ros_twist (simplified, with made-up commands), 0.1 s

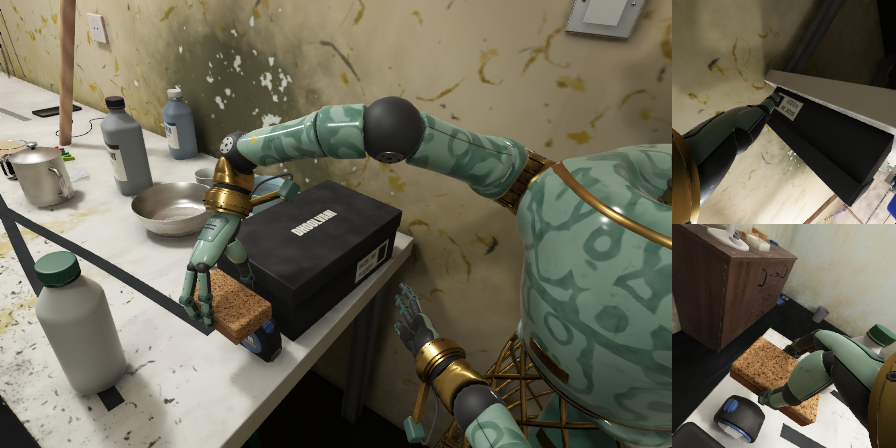R 482 -205 868, -18 25 -95, 81 58 0, 58, tips 13 6 105, 18 78 107, 3 76 105. L 279 -173 830, 62 -78 7, 75 62 23, 24, tips 47 -87 62, 22 -119 83, 4 -128 85. Camera 496 181 1235, -32 -78 -54, -94 34 7

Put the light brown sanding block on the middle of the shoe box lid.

right_twist: {linear: {x: -0.137, y: -0.146, z: 0.096}, angular: {x: 0.00, y: 0.00, z: 0.00}}
right_gripper: {position: 0.043}
right_thumb: {thumb_x: 0.000, thumb_y: 0.000, thumb_z: 0.000}
right_index: {index_x: 0.000, index_y: 0.000, index_z: 0.000}
right_middle: {middle_x: 0.000, middle_y: 0.000, middle_z: 0.000}
left_twist: {linear: {x: 0.000, y: 0.000, z: 0.000}, angular: {x: 0.00, y: 0.00, z: 0.00}}
left_gripper: {position: 0.024}
left_thumb: {thumb_x: 0.000, thumb_y: 0.000, thumb_z: 0.000}
left_index: {index_x: 0.000, index_y: 0.000, index_z: 0.000}
left_middle: {middle_x: 0.000, middle_y: 0.000, middle_z: 0.000}
